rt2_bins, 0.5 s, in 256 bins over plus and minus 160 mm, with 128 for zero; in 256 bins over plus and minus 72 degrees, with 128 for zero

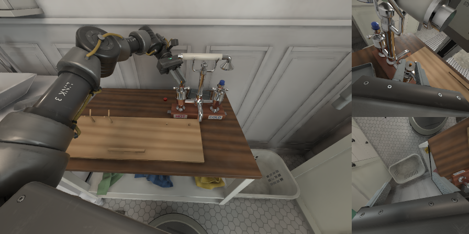R 472 -360 271, 0 0 -100, 0 100 0, 110. L 626 141 187, -49 -69 -53, -81 58 0, 25. Base. Head 16 44. Camera 129 23 459, 69 20 -70, 27 -96 0

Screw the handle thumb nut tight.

0 128 128 128 128 128 128 0 129 129 130 128 128 128 167 128 128 128 128 128
